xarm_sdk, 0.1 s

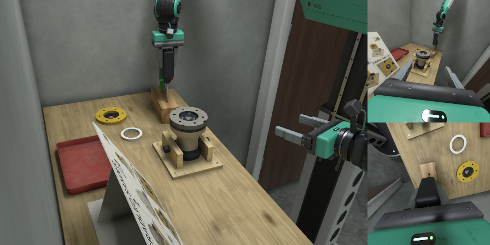R 225 -573 233, -1 1 -100, 93 -38 -1, 42. L 301 27 292, 0 -99 -17, -100 0 0, 85. Base. Camera 954 381 710, -56 -65 -52, -77 63 4
right.set_servo_cartesian([225.4, -572.8, 233.4, -179.5, -0.2, 67.9])
right.set_gripper_position(324)
left.set_servo_cartesian([300.9, 26.7, 292.1, 179.0, -80.2, -89.3])
left.set_gripper_position(657)
base.move(0.0, 0.0, 0.0)

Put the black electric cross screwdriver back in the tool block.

right.set_servo_cartesian([225.3, -571.7, 208.0, -179.5, 0.0, 67.8])
right.set_gripper_position(246)
left.set_servo_cartesian([300.8, 27.0, 291.9, 179.0, -80.2, -89.2])
